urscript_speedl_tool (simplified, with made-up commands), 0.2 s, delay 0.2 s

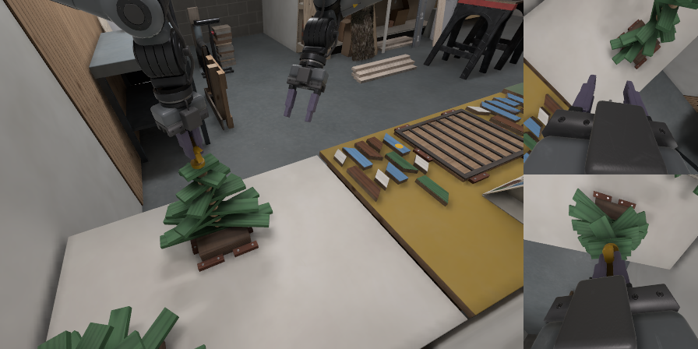R -177 334 426, 0 100 0, -68 0 -73, 14. L 80 352 584, -28 82 -49, -87 0 49, 52. Base. Camera 696, -4 70 71, 100 6 0

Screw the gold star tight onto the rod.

right: speedl(in_tool([0.000, 0.001, 0.002, 0.00, 0.00, 0.19]), a=5)
right: rq_move(110)
left: speedl(in_tool([0.000, 0.000, 0.000, 0.00, 0.00, 0.00]), a=5)
left: rq_move(114)
set_base([0.000, 0.000, 0.00])
